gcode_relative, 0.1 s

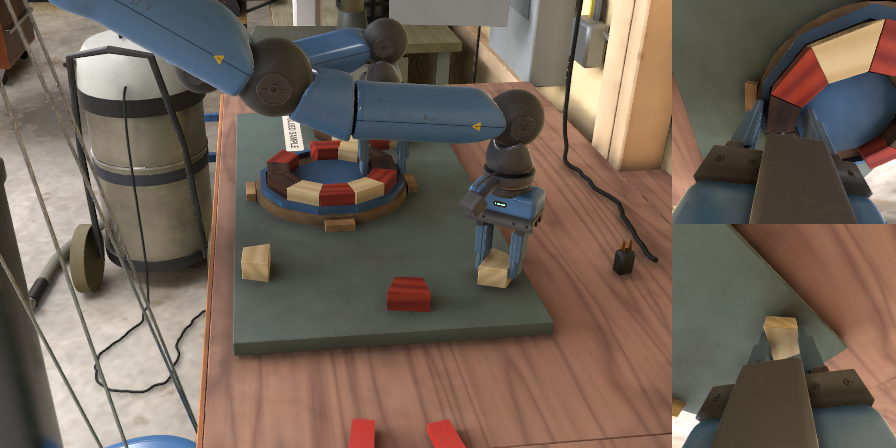R 691 -233 54, 0 0 -100, 81 -59 0, 38. L 573 94 69, 0 0 -100, -100 1 0, 57. Base. Camera 358 -1186 657, 9 87 -48, 99 -10 -1

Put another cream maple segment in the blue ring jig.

T1 G91 G1 X-3.0 Y5.0 Z15.8 A0.0 B0.0 C-0.5 S0.0
T2 G91 G1 X-1.0 Y6.5 Z14.7 A0.4 B-0.5 C0.5 S57.3
